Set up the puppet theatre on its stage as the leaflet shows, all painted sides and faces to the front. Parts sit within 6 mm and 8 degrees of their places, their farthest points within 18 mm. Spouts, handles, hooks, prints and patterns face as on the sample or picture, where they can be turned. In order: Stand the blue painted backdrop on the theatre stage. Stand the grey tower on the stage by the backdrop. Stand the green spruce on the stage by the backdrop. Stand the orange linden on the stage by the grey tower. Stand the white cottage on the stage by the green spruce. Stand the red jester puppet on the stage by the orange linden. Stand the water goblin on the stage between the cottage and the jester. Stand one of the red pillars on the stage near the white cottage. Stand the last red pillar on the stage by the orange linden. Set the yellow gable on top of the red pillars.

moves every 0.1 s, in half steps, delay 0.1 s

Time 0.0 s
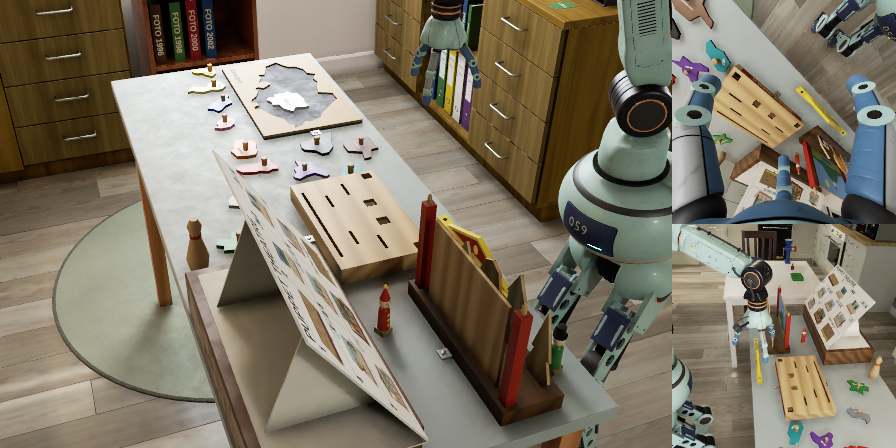C535 R555680637500600500557500418142t500418647i571541647m429541647e639597628

hold
B504502494
B512507480
B524513463
B534519449
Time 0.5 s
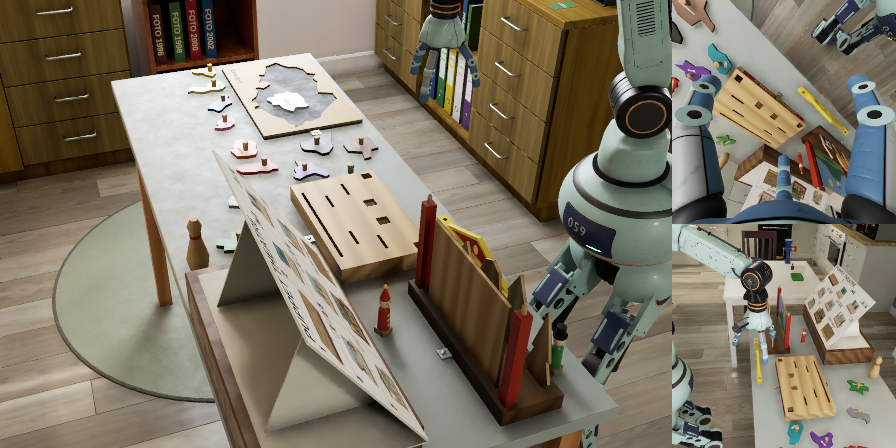C535 R554680638500600499553499415142t500418647i571541647m429541647e638598626

B538521441
B538520442
B532517450
B523512464
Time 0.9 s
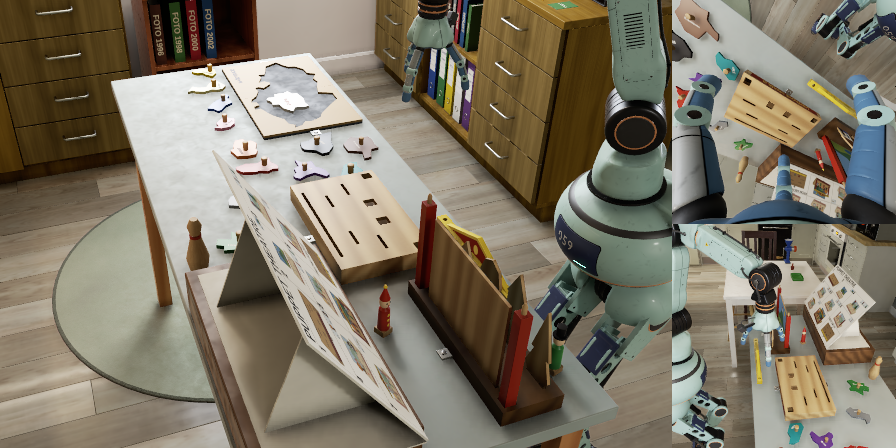C535 R546681639500600500537500407142t500418647i571541647m429541647e627597612

B510506483
hold
hold
hold
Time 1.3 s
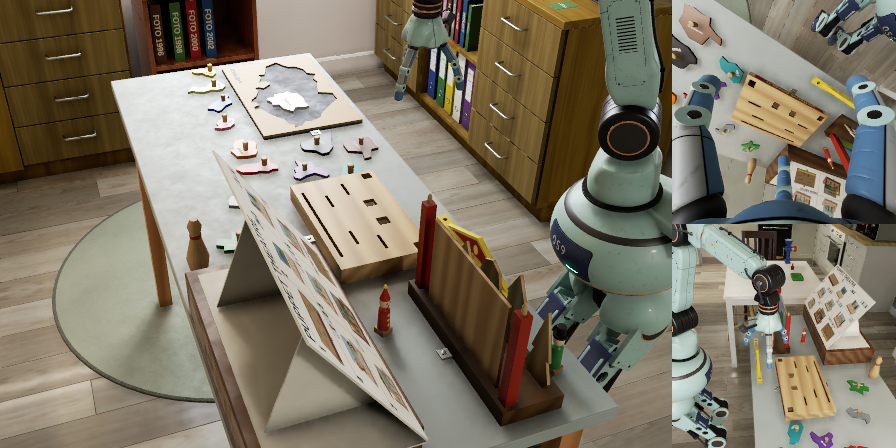C535 R546680640500600499534500406142t500418647i571541647m429541647e625598610

hold
hold
hold
hold
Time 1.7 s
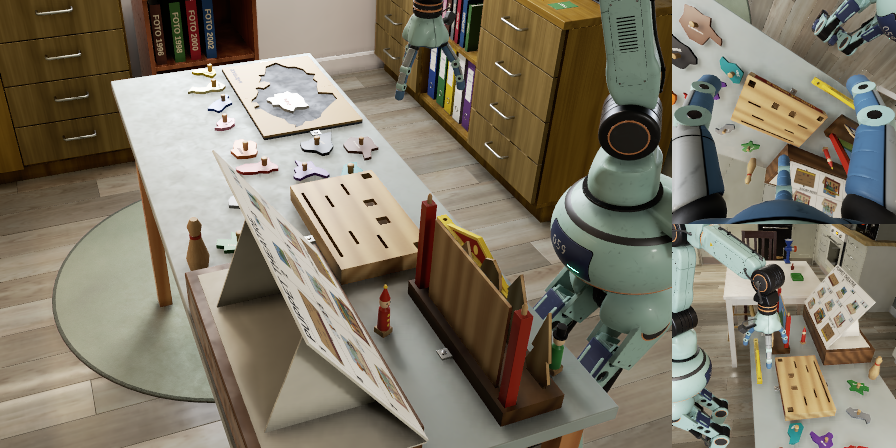C535 R546680640500600500534500406142t500418647i571541647m429541647e626597610

hold
hold
R502500480500502500500t500509500i492495500m508495500
R505498458500504500500t500512500i490494500m510494500
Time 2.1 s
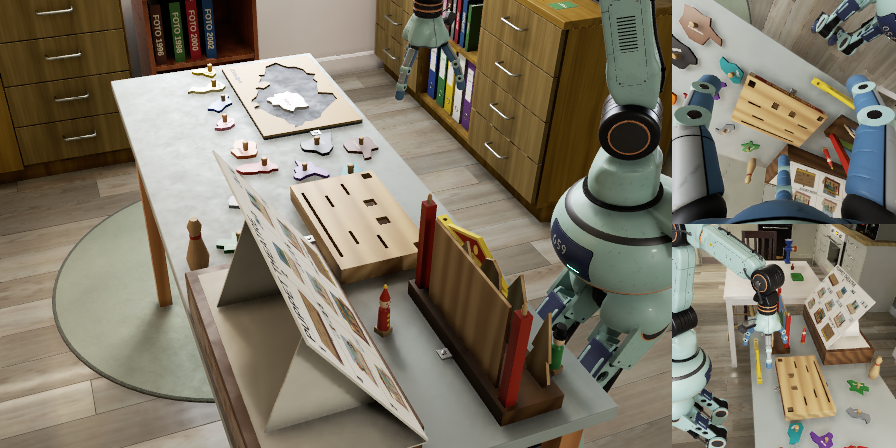C535 R546681640500600500534500406142t500419647i570541647m430541647e625597610

R506500432500508500500t500511500i491495500m509495500
R508502412500510500500t500508499i491495499m509495499
R509504402500512500500t500506500i491495500m509495500
R509504398498512500500t500505500i491495500m509495500
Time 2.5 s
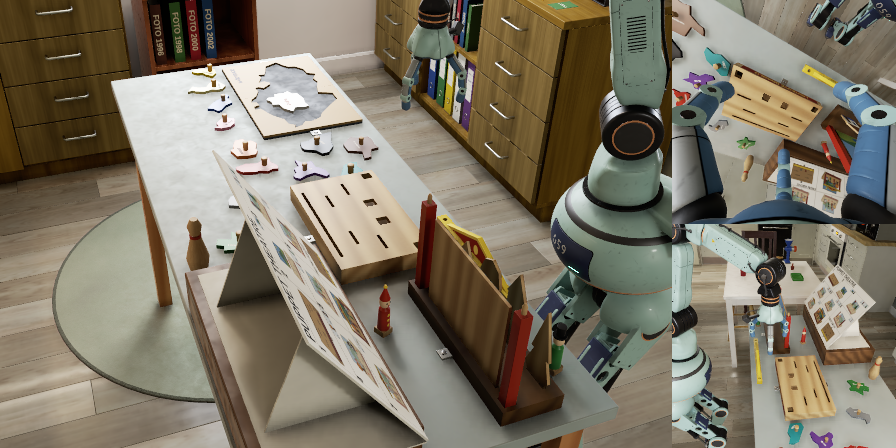C535 R547681621500600500526500404114t500434647i556532647m444532647e631596606

R507506398498512500500t500506500i490494500m510494500
R507506398498512500500t500507500i490494500m510495500
R508506396498512500500t500508500i490494500m510494500
R508506396498512500500t500508500i490494500m510494500
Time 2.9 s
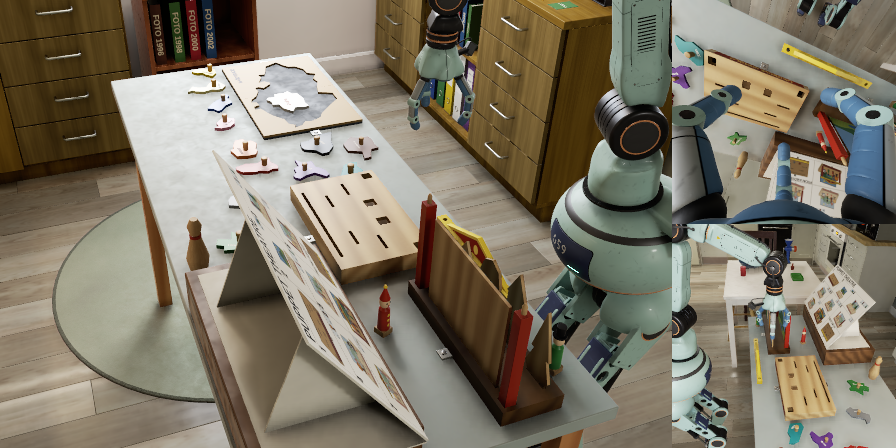C535 R549682601500600500519500402094t500441647i545526647m454526647e633596605

R507506398498512500500t500508500i490494500m510494500
R507506398498512500500t500508500i489494500m510494500
R508506396498512500500t500508500i489494500m511494500
R508506396498512500500t500511500i489494500m511494500
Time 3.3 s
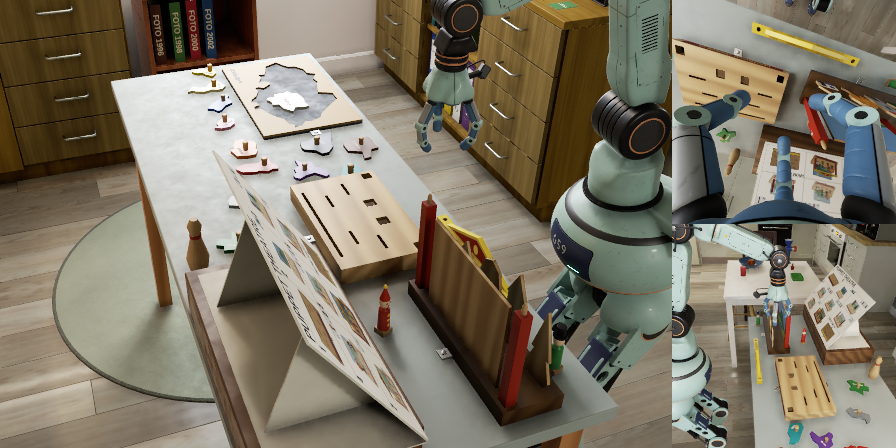C535 R551683578500600501510501400069t500451647i533519647m466519647e632596603

R508508396498512500500t500512500i489494500m511494500
R507508398498512500500t500512500i495497500m505497500
R507508398498512500500t500512500i495497500m505497500
R508506396498512500500t500513500
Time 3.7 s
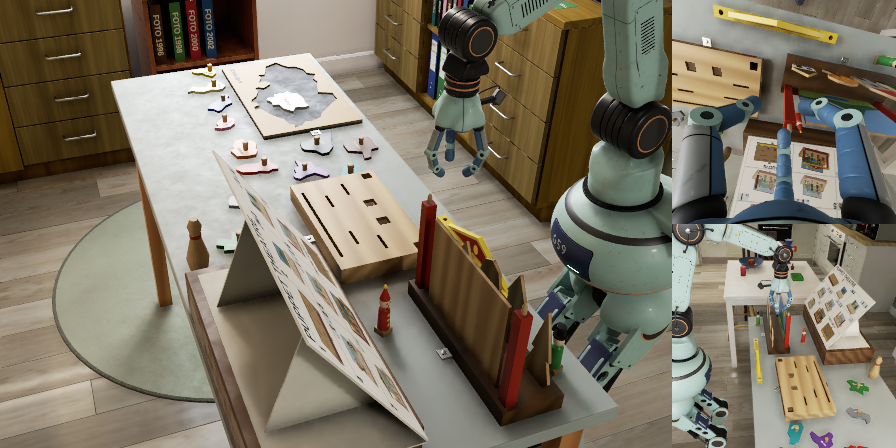C535 R553685556500600501500501400043t500465647i523513647m477514647e627598599

R508506396498512500500t500506498i490494496m510494496
R508508396498512500500t500504500i499500500m501499500
R507508398498512500500t500502500
R507508402498512500500
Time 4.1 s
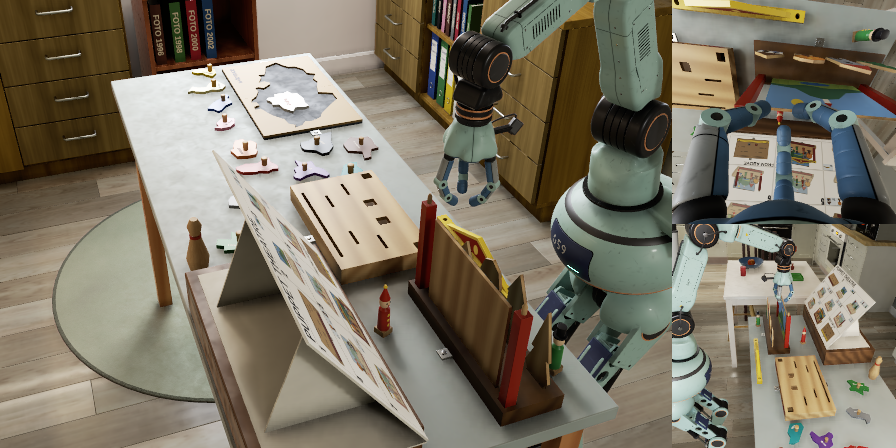C535 R555686533500600501491501400029t500474646i518510646m482510646e620602589

R506508412498510500500i502501500m498501500
R506508428498508500500
R504508450498506502500
R502506468
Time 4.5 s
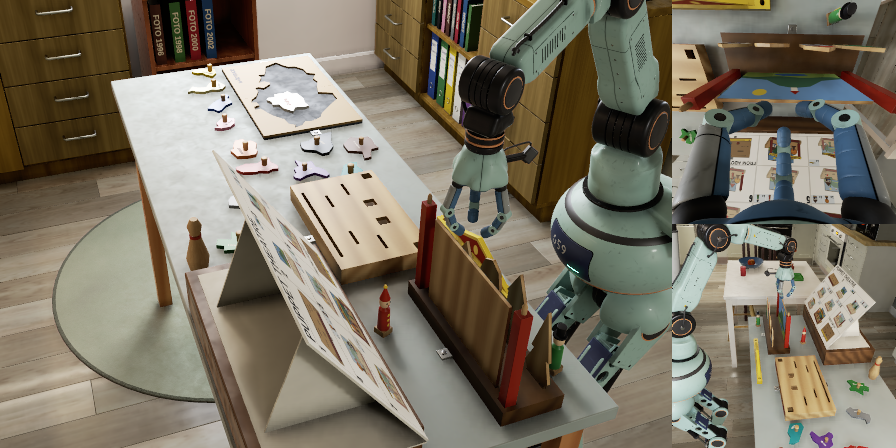C535 R556688514500600500484500401032t500476646i520512646m479512646e614608577

R502502484498502500500
hold
R500500500500500500500
hold
hold
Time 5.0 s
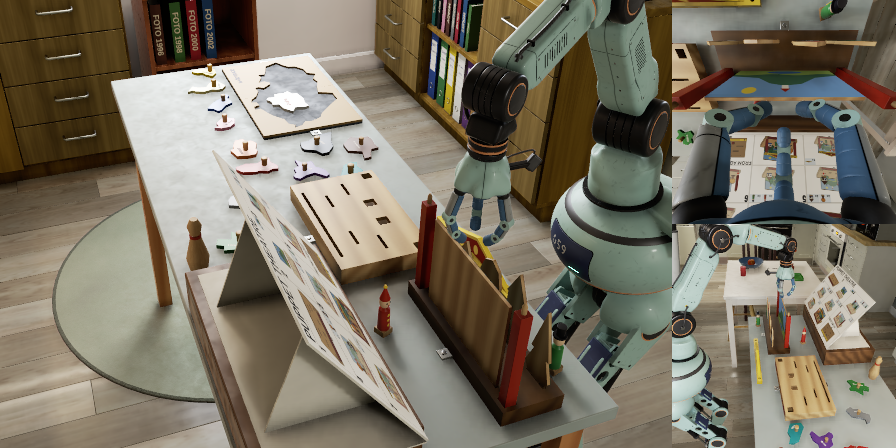C535 R557688512500600500483500401032t500476646i521512646m479512646e614608576

hold
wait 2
R500518500
R502536500
R504546500
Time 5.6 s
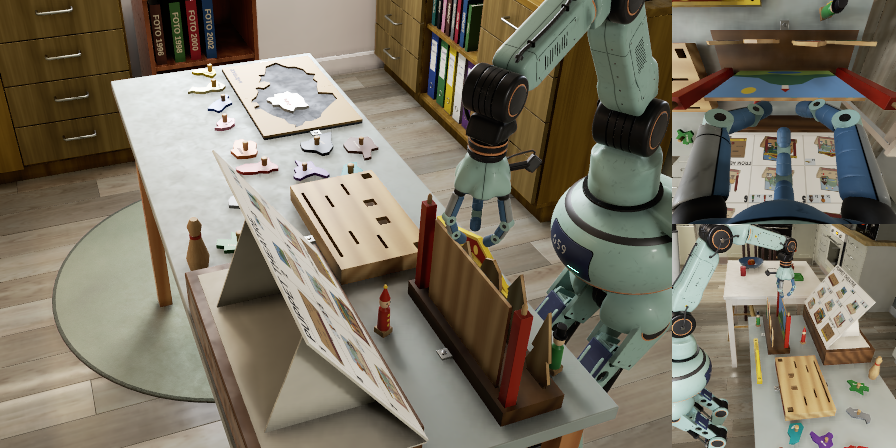C535 R557691512500600500483500401032t500476646i521512646m479512646e613609576

R504550502
R504554500
R502554500t500505500i496498500m504498500
R500556500
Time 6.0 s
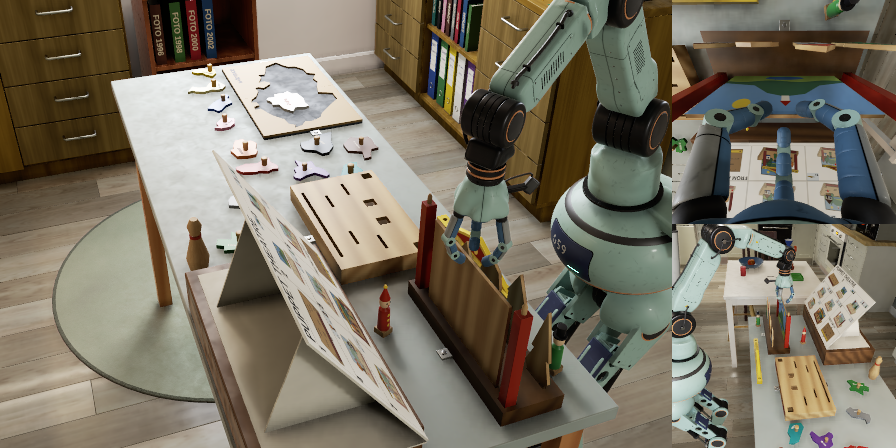C535 R557701512500600500483500401032t500476646i521512646m479512646e612610575

R498552500t500505500i496498500m504498500
R498540500t500505500i496497500m504498500
R498528500t500505500i496497500m504498500
R498514498t500505500i496497500m504498500
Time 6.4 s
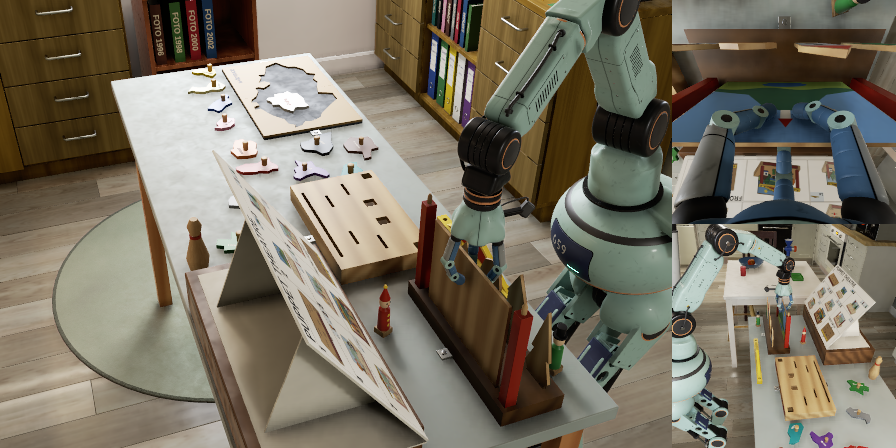C535 R557712512500600500483500402021t500482646i516510646m483510646e610612572

Rt500505500i496498500m504498500
Rt500505500i496498500m504498500
Rt500505500i496498500m504497500
Rt500499500i496497500m500499500
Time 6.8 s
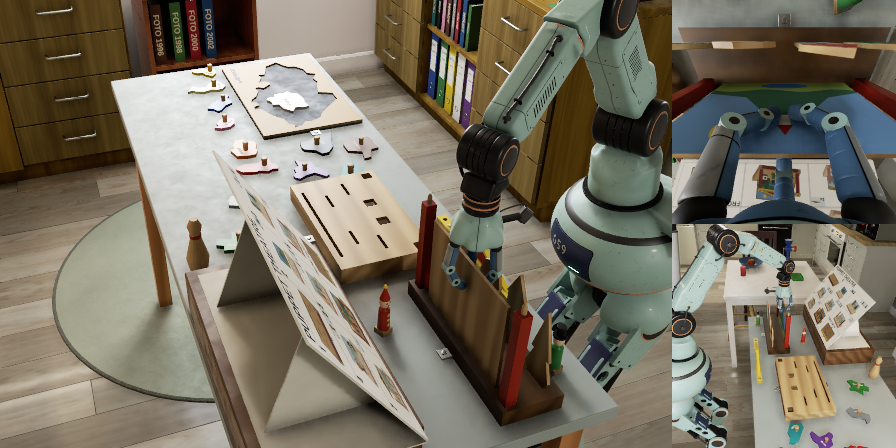C535 R557714512500600500483500402010t500489647i511507647m488507647e609613571

Rt500499500i495497500
Ri495497500m500500499
Ri494497500
Rt500510495i488494492m514493493
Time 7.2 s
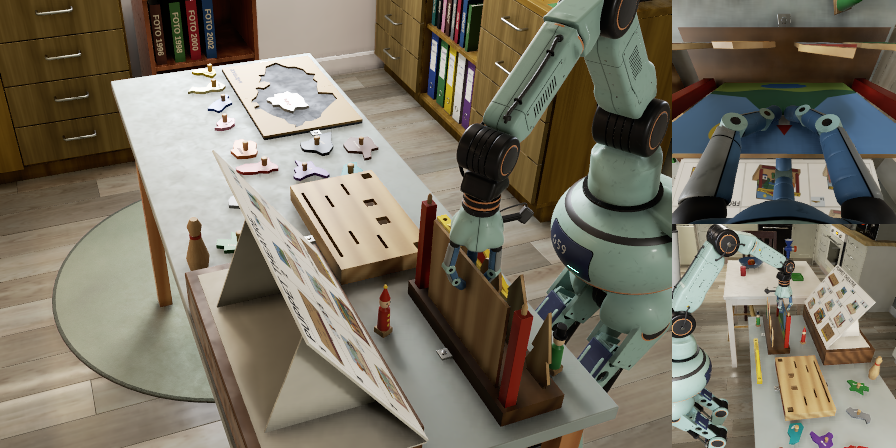C535 R557714512500600500483500401008t500488647i508504647m487507647e609613571

Rt500519489i478488481m526486483
Rt500525483i471485471m533482473
R500494500i472485473m531482474
R500472500t500522485i472485474
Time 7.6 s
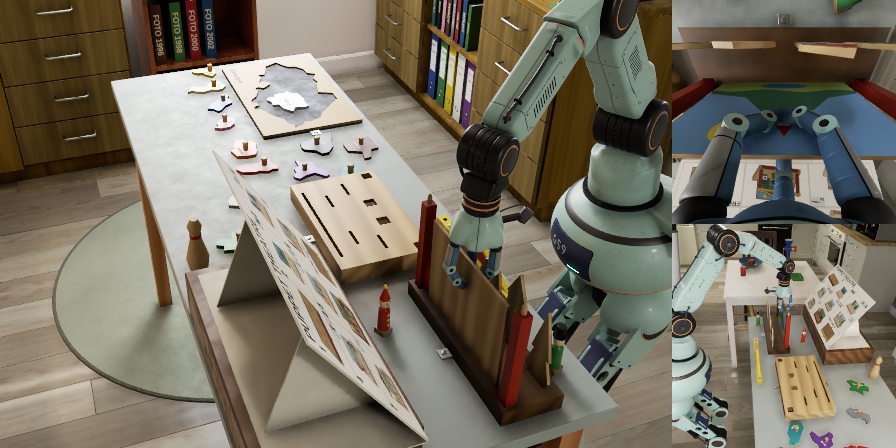C535 R557714512500600500483500401001t500492645i505501645m489506646e609613571

R500446502
R500426502
R500416500
R500404500
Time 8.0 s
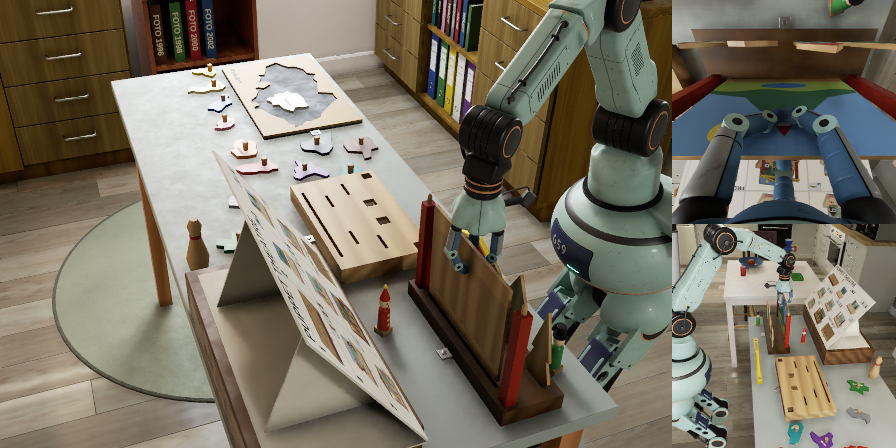C535 R557701512500600500483500401000t500493645i505501645m489506646e612609575

R502396500
R500392500
R500392500
R500394500
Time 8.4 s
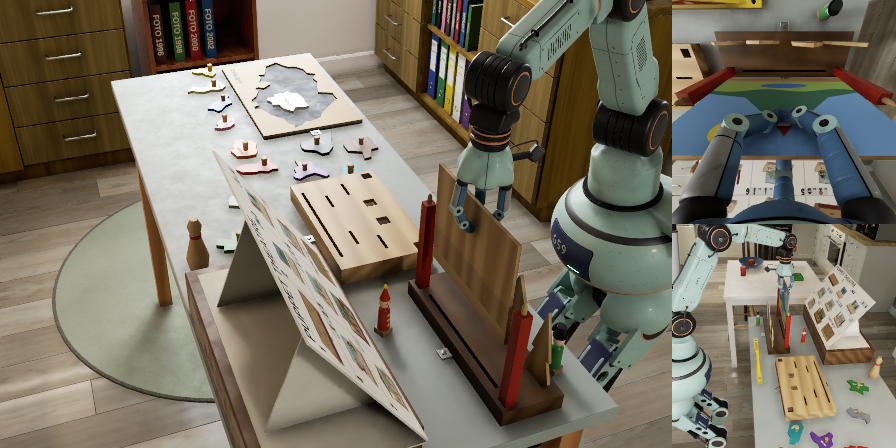C535 R557678512500600500483500401000t500493645i505501645m489506646e615607578

R500392502
R500392502
R497398508
R484416530500500502500
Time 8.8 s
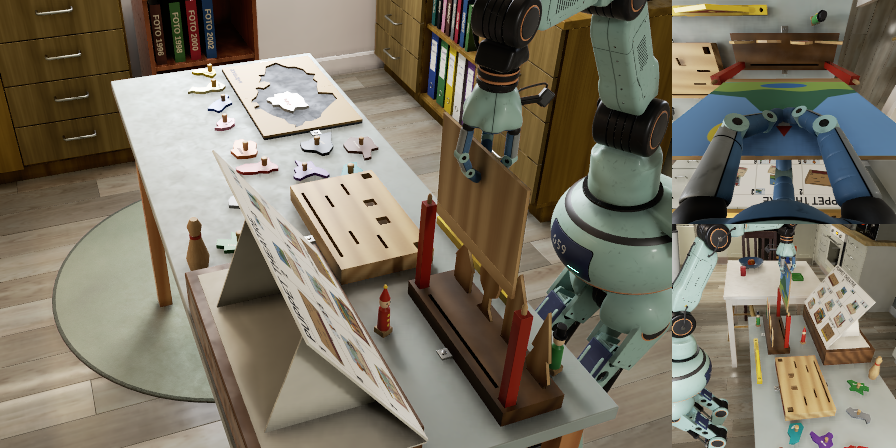C535 R557657512500600500483500401000t500493645i505501645m489506646e615607577

R470440555497500506500
R461482576497502510500
R456518586497502512500
R456540586497502512500
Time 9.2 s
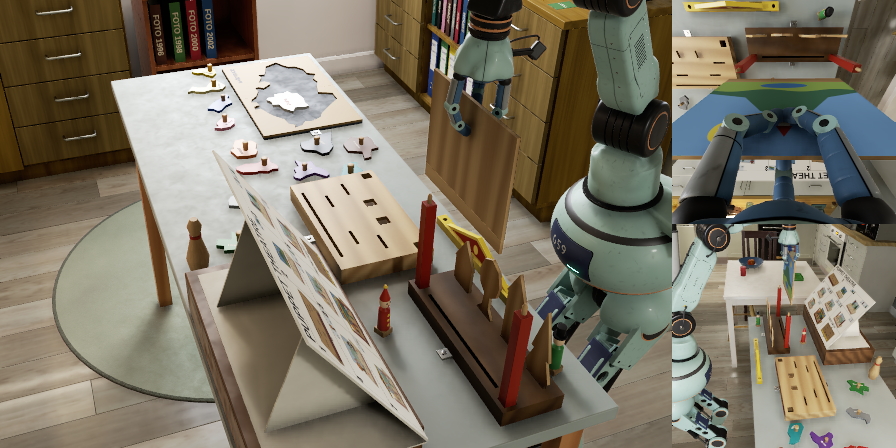C535 R550646525495600498482497402000t500493645i505501645m489506646e617604585

R454552583499502512500
R457556580499500510500
R459556580497500510500
R459556580497502512500
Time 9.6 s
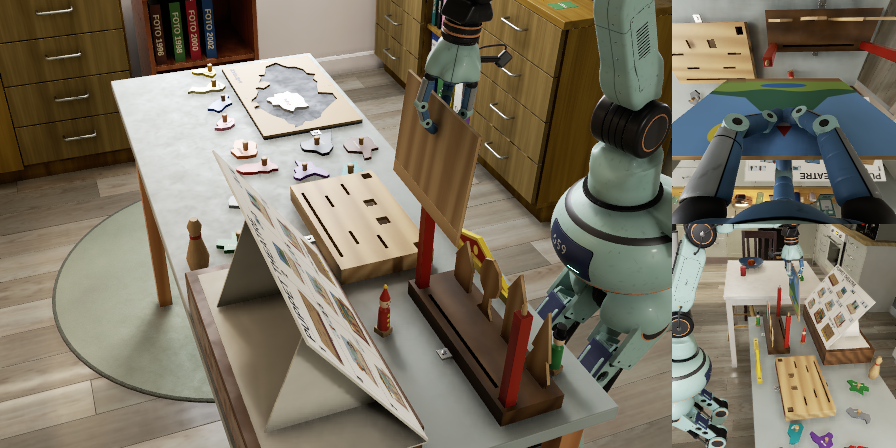C535 R541655541488599496482494402000t500493645i505501645m489506646e621600593

R459556578499502512500
R457558578499502510500
R457556578497502510500
R459556578497500512500
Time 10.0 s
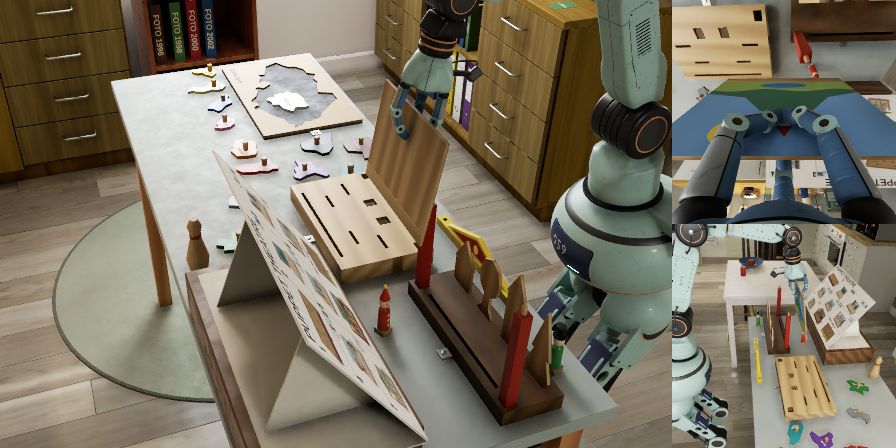C535 R530670561480598493481489402000t500493645i505501645m489506646e623599599

R459556580499500512500
R459556578497502510500
R457558578497502510500
R457558580497502512500
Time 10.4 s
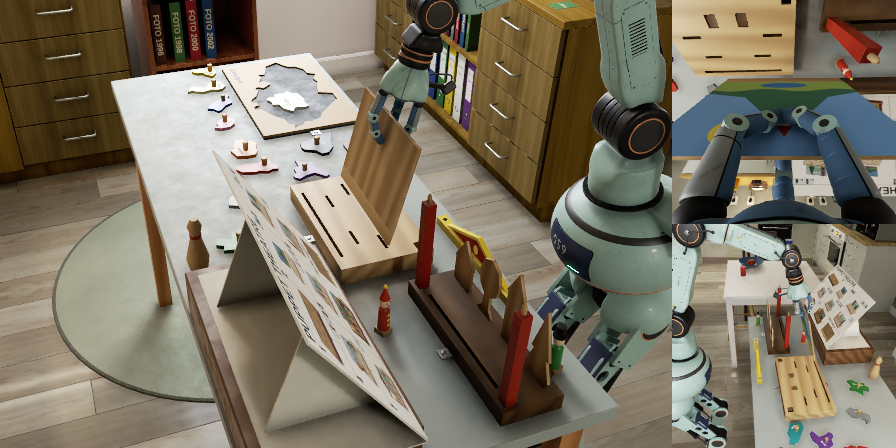C535 R521682578472596490482485403000t500493645i505501645m489506646e620599602

R457558580497502512500
R459558578499502510500
R459556574499500510500
R462552566497500510500
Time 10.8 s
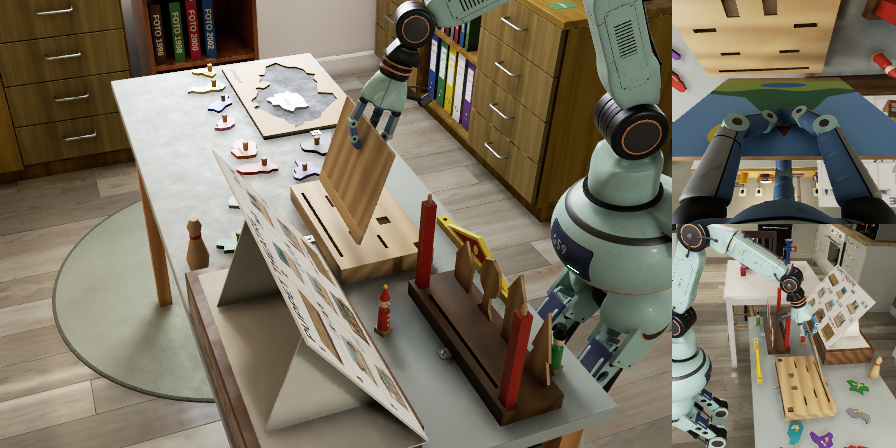C535 R513694594466593489482482403000t500493645i505501645m489506646e615601604

R472544555497502508500
R484536532
R495528511
R498516502500500502500
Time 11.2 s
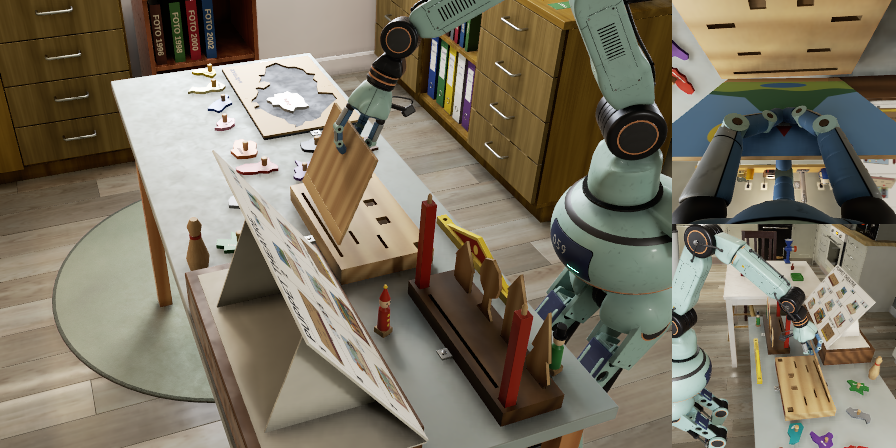C535 R506704606461591487482479404000t500493645i505501645m489506646e607605607

hold
hold
hold
hold
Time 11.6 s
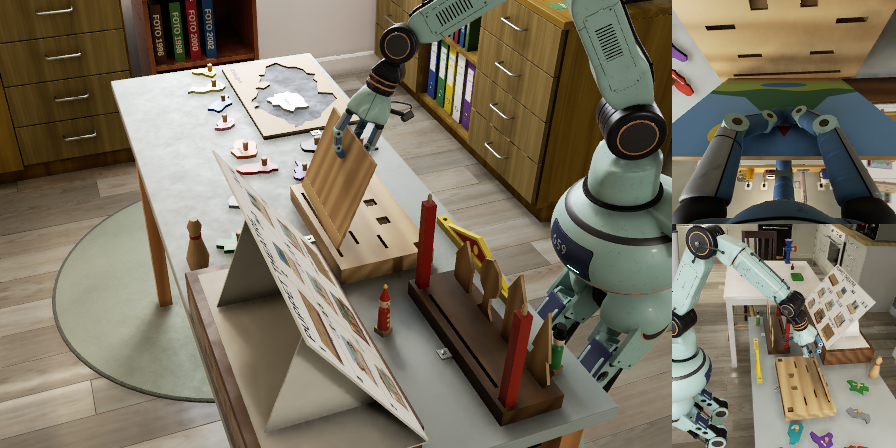C535 R506706606460591487482479404000t500493645i505501645m489506646e606605607

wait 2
R500508496502496500500
R501514494504492500500
R500516496
R500512498502498500500
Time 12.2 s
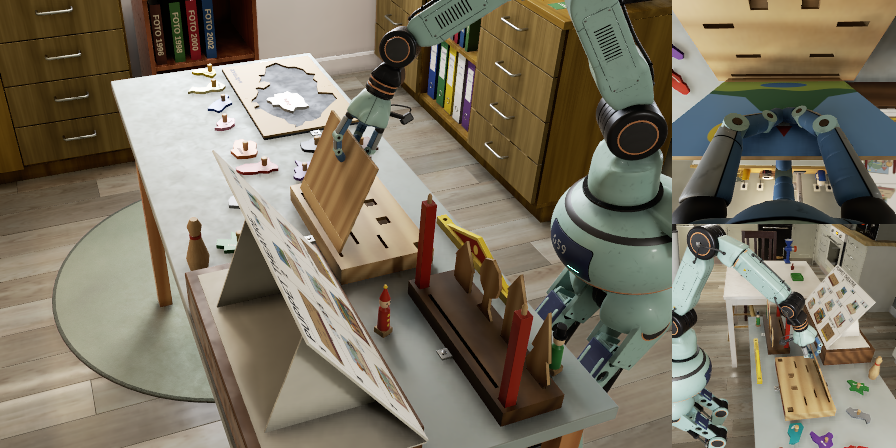C535 R506708605461591487486481403000t500493645i505501645m489506646e606605607

R502508500500498500500
R504506500500496500500
R506504497
R505502492500500500500
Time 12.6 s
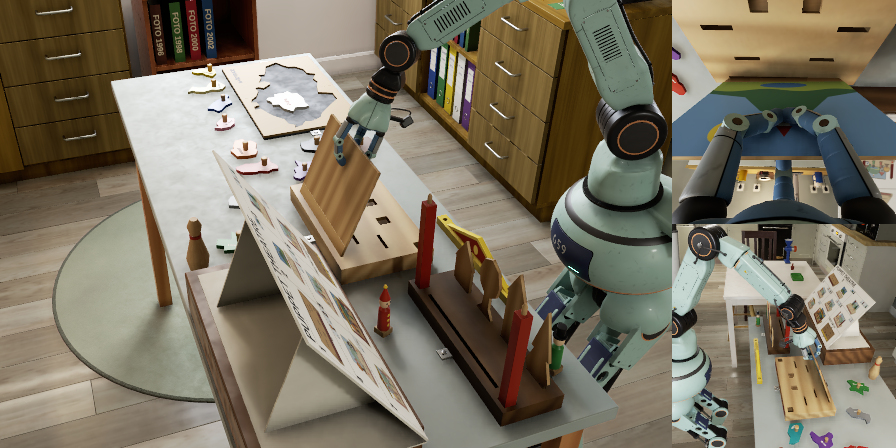C535 R507710605461591487488481403000t500493645i505501645m489506646e605606607

R503500494500502498500
R496500498501504494500
R477496493504502482500
R457492487507500471500
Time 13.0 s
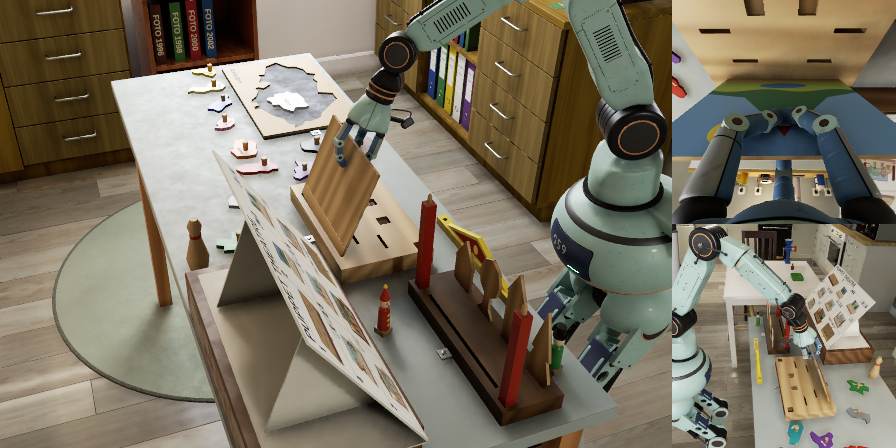C535 R505709603467594489485483403000t500493645i505501645m489506646e602608606

R445494486512500465500
R445496486514500465500
R453502487511500471500
R465506490508502479500
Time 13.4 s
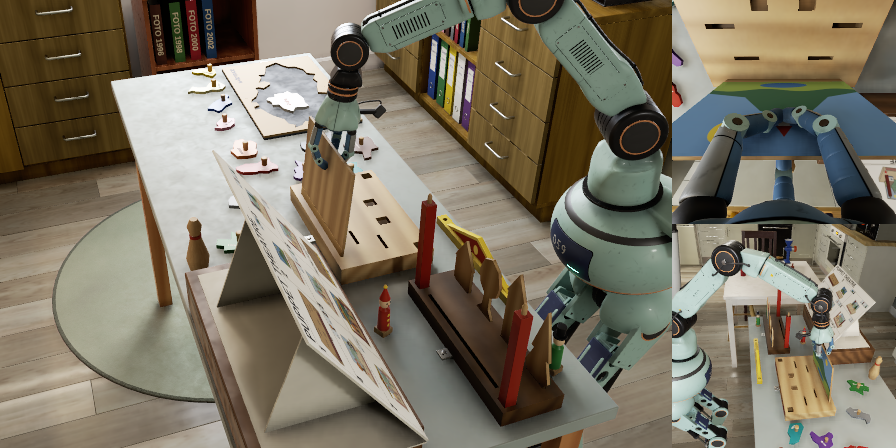C535 R496709601489599496482495402000t500493645i505501645m489506646e588618605

R483512494503500488500
R494516497
R500510500
hold
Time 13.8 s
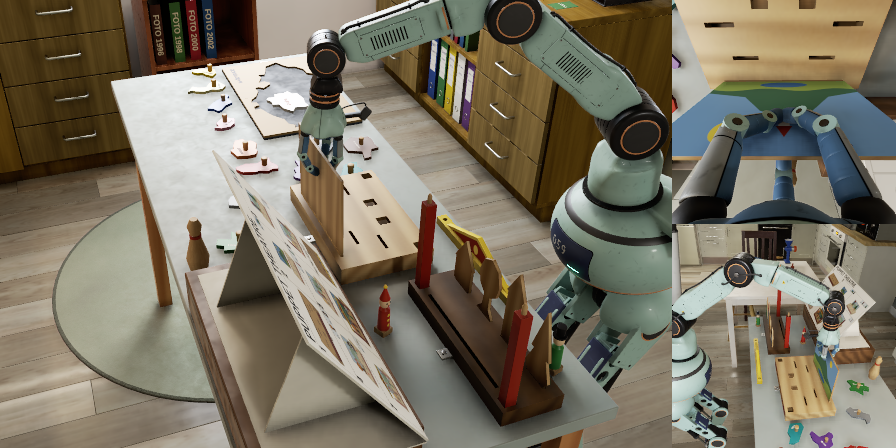C535 R493712600497600499482498402000t500493645i505501645m489506646e579627603

R500500500
hold
Rt500517490i478489482m524486483
Rt500506497i492496495m509495495
Rt500499500i501500500m499500500
Rt500497500i503501500m498501500
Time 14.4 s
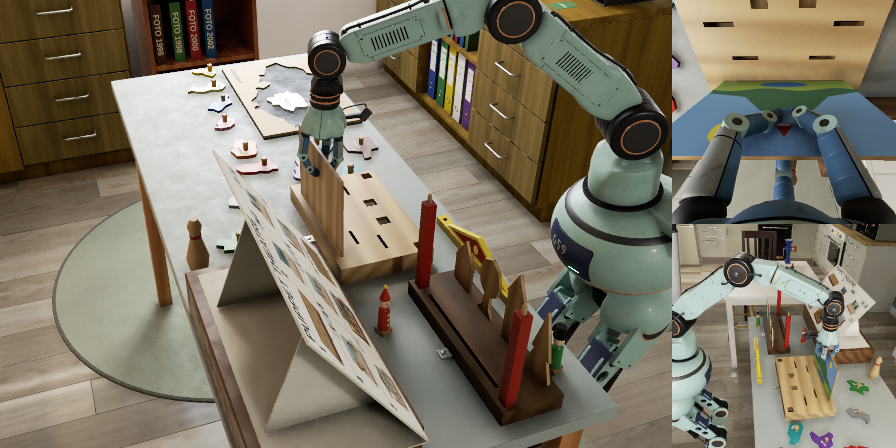C535 R493712600496600499482498402002t500492645i506502646m489506646e579627604

Rt500495500i504502500m497502500
Rt500490500i511507500m492505499
Rt500490501i511508501m492505500
Rm496503500
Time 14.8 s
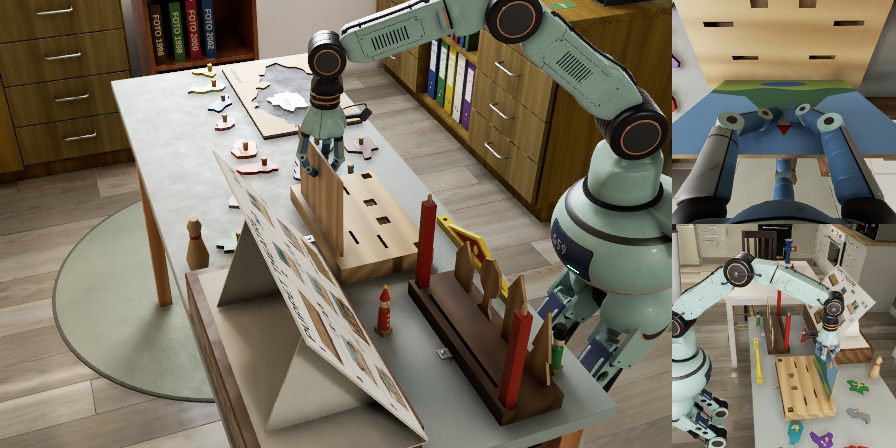C535 R493712600496600499482498402017t500484645i513506646m483509646e579627604

hold
hold
Rt500499500
Ri500501500
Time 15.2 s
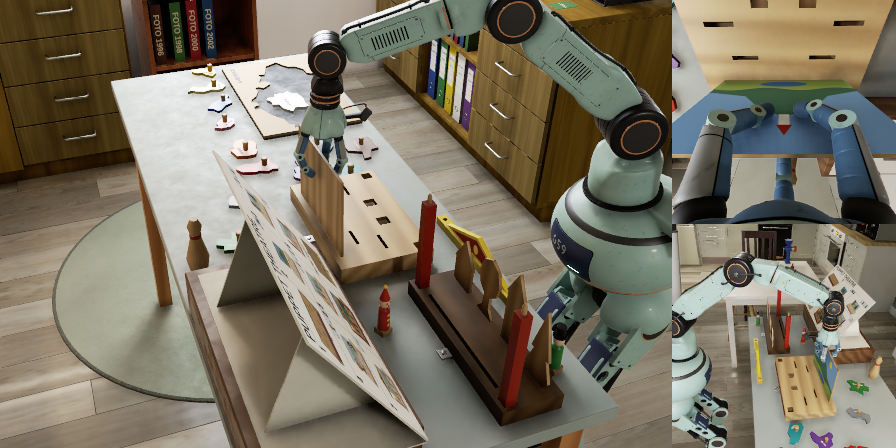C535 R493712600496600499482498402028t500479646i519510647m480511646e579627604

hold
hold
hold
hold
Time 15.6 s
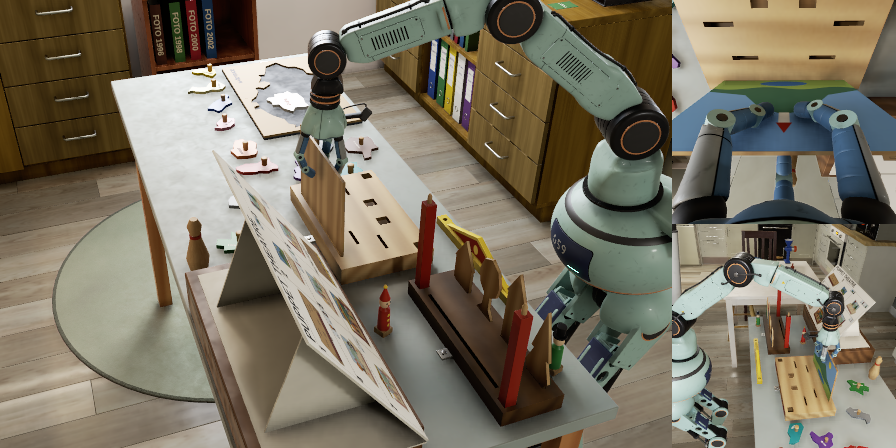C535 R493712600496600499482498402028t500478646i519511647m480511646e579627604

R502500500
hold
R500500500
hold
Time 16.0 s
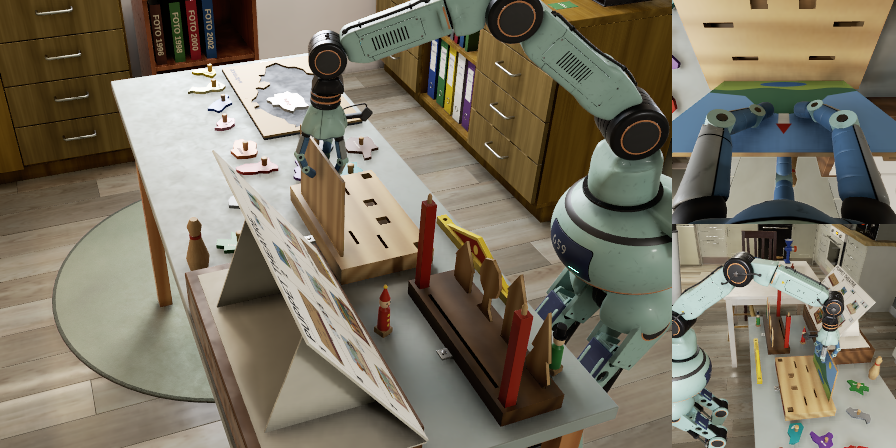C535 R493712600496600499482498402028t500478646i519511647m480511646e580627604

hold
R500480500
R500454500
R502426500502502500500
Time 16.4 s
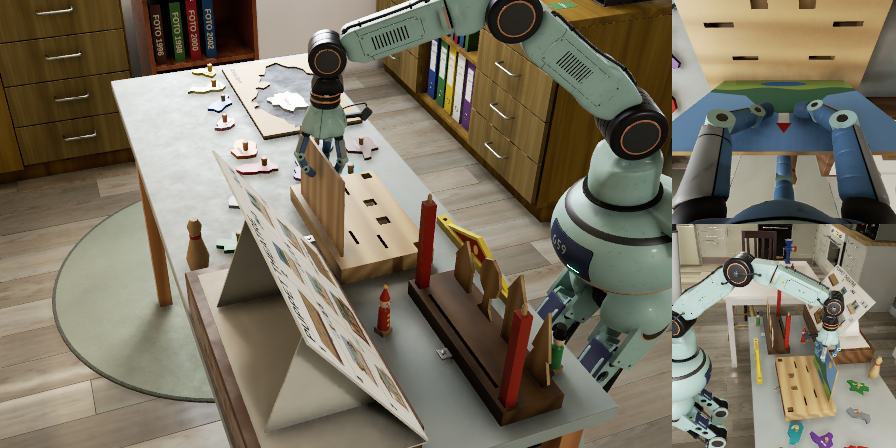C535 R493710600496600499482498402028t500478646i519511647m480511646e580626604

R504410496t500498500i502501500m499501500
R523412476500508500500
R541426454498514498500
R558446436498520498500
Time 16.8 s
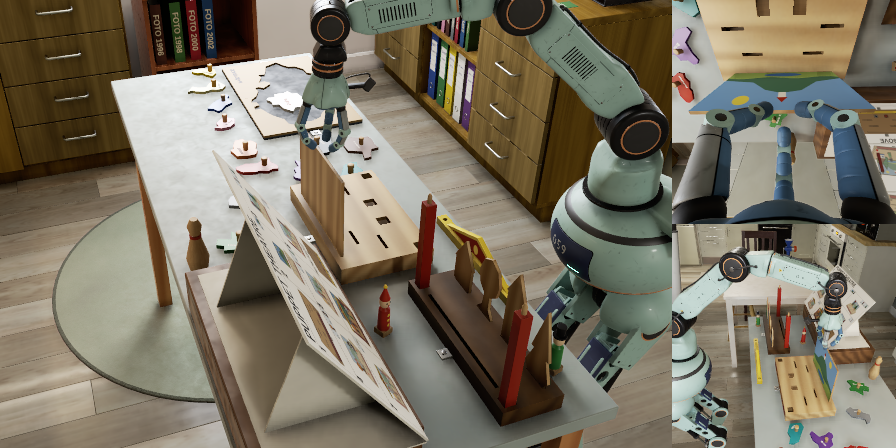C535 R496691596496600499478498403031t500476646i520512647m480512646e587619602

R567464425500524498500
R569478421500526498500
R571486420498526498500
R571490420498526498500
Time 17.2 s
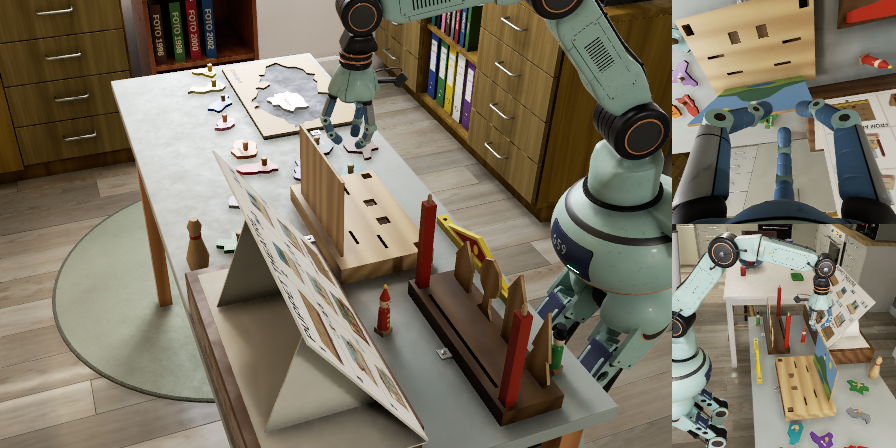C535 R510684580497600500461499408032t500476646i521512647m480512646e599610597

R571492420498526498500
R571496420498526498500
R571498420498526498500
R571500420498524498500
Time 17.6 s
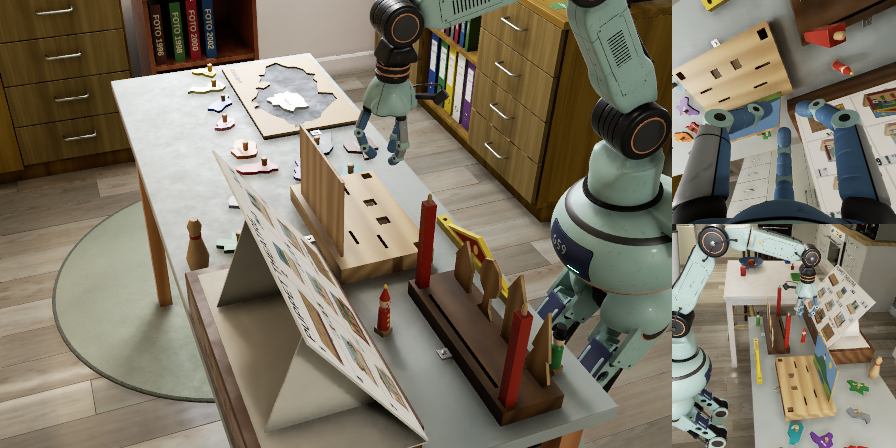C535 R526682562497600500443498418032t500476646i521512647m480512646e610605593

R571502420500524498500
R571504420500526498500
R571504420498526498500
R569506421498526498500
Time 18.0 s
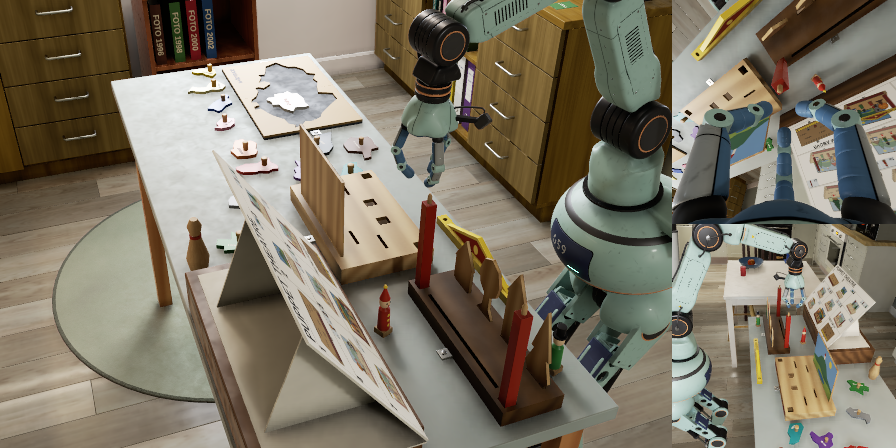C535 R542683544498600501428499430032t500476646i521512647m480512646e616603590

R570508419498526498500
R571512420498526498500
R571516420498526500500
R569520421498526500500
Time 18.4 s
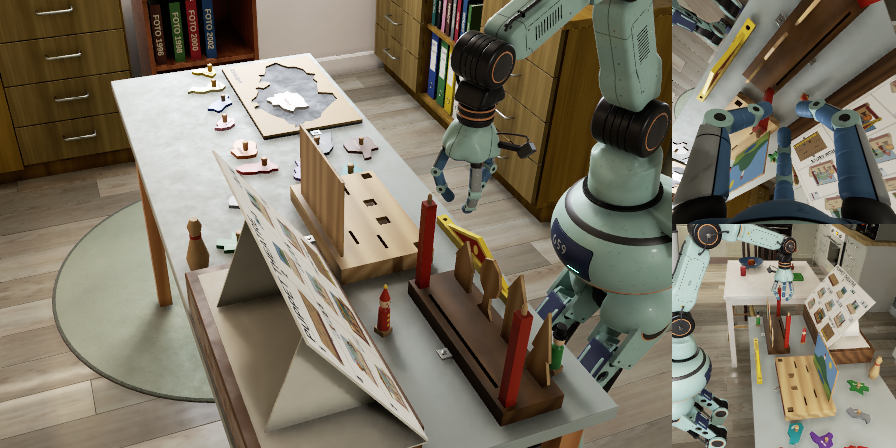C535 R558685527499600501416500446032t500476646i521512647m480512646e620603585

R567526423498526498500
R560536432498522498500
R551542441498518498500
R533542461498512498500
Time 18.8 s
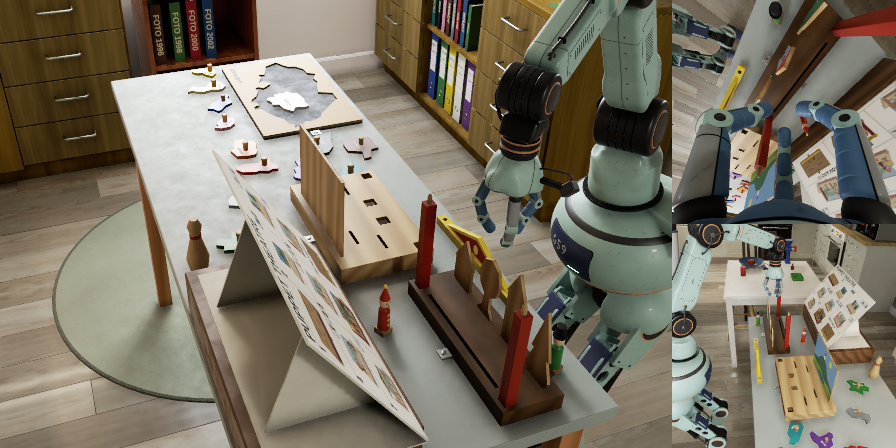C535 R570690513499600501408500460032t500476646i521512647m480512646e621604580

R516538480498506500500
R507526493
R502510498
hold
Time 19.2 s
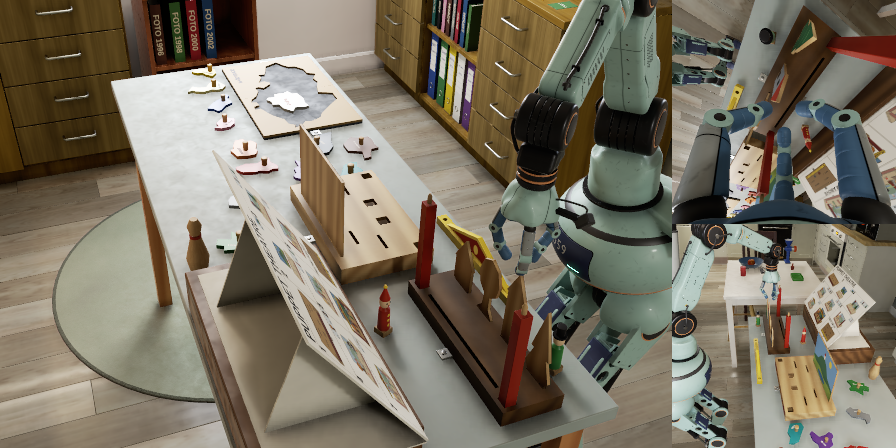C535 R575698507500600500406500465032t500476646i521512647m480512646e620606576

hold
R504514502
R510530503
R508542503
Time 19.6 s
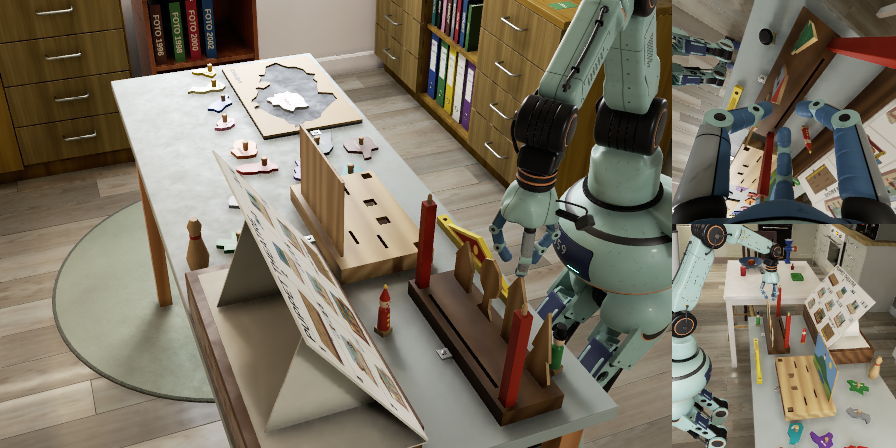C535 R576699507500600500406500465032t500476646i521512647m480512646e620606576

R502548500t500504500i496497500m504498500
R500550500
R500548500t500504500i496497500m504497500
R502536500t500504500i495498500m504497500
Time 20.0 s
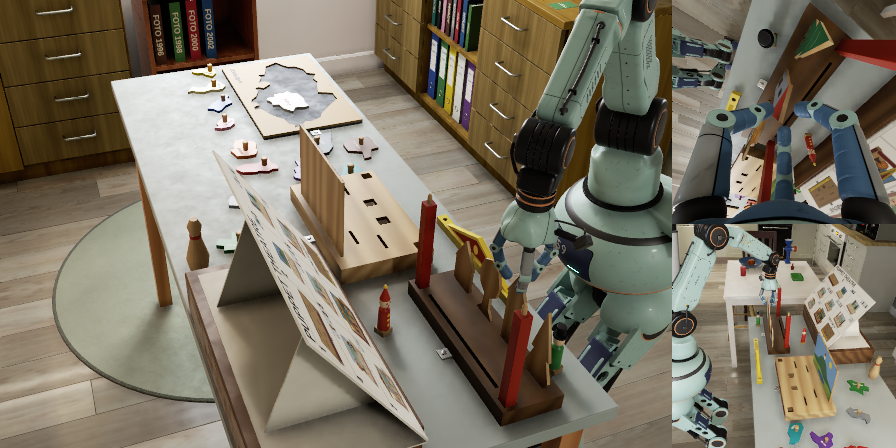C535 R577711507500600500406500465025t500480646i518510647m482511646e618608573

R504524500t500504500i495498500m504497500
R504512502t500504500i495498500m504498500
Rt500504501i495497500m504498500
R500500500t500504501i495497500m504498500
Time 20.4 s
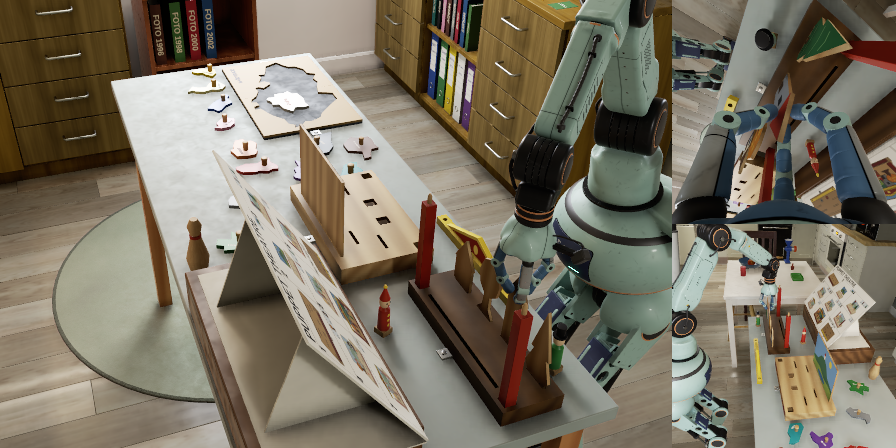C535 R578715508500600500406500465016t500484646i513508647m486508646e617608572

Rt500505500i495497500m504497500
Rt500501499i499499499m504497500
Rt500500499m505497500
Rt500502499i498498499m501499499
